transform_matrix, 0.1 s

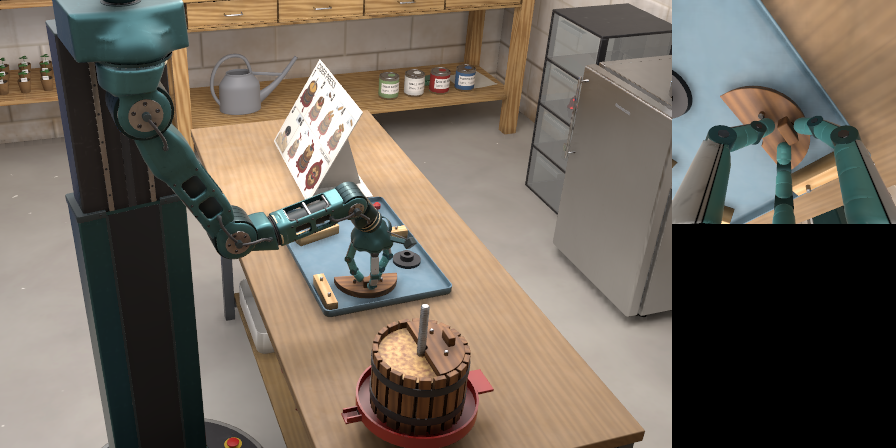R 103 488 41, 0 0 -100, 18 -98 0, 28, tips 0 -22 153, 20 11 153, -19 11 153. Base. Camera 1453 -347 1143, -75 41 -52, 47 88 2
matrix: 0.984 0.180 -0.003 0.103 0.180 -0.984 -0.003 0.488 -0.003 0.002 -1.000 0.041; gripper: 0.028; thumb: 0.000 -0.022 0.153; index: 0.020 0.011 0.153; middle: -0.019 0.011 0.153
base: 0.000 0.000 0.000

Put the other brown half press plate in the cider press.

matrix: 0.984 0.180 -0.003 0.103 0.180 -0.984 -0.003 0.488 -0.003 0.003 -1.000 0.041; gripper: 0.017; thumb: 0.000 -0.016 0.151; index: 0.014 0.008 0.150; middle: -0.013 0.007 0.150
